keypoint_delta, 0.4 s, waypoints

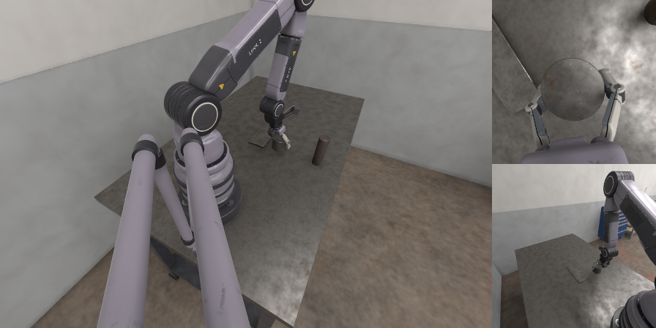R 136 503 640, 28 92 28, 70 1 -72, 62. Camera 570, 0 70 71, 100 0 0

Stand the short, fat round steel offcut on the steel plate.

R474496583485500494487500534
